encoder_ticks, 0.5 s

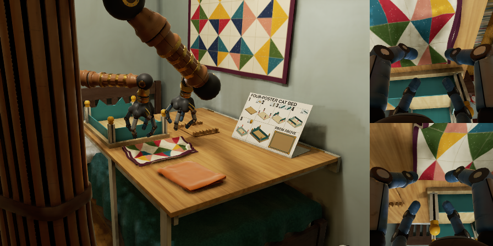R joints 35 47 -80 78 53 -71 -65, 767 -85 130, 17 29 -94, -24 94 24, 79, tips 0 -49 179, 50 0 179, 0 49 179, -49 0 179. L joints 30 48 -100 102 35 -101 82, 555 35 124, 14 23 -96, -98 -10 -17, 78, tips 0 49 179, 49 0 179, 0 -49 179, -49 0 179. Torso joints 567. Base. Camera -755 -865 645, 86 42 -29, 44 -90 2
2449,2587,1141,2937,2653,1241,1312,79,0,-49,179,50,0,179,0,49,179,-49,0,179,2388,2589,907,3209,2449,897,2979,78,0,49,179,49,0,179,0,-49,179,-49,0,179,567,0,0,2048

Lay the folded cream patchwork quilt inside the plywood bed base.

2333,2592,1170,2797,2662,1319,1302,78,0,-49,179,50,0,179,0,49,179,-50,0,179,2441,2592,863,3160,2397,945,2991,78,0,49,179,49,0,179,0,-49,179,-49,0,179,567,0,0,2048
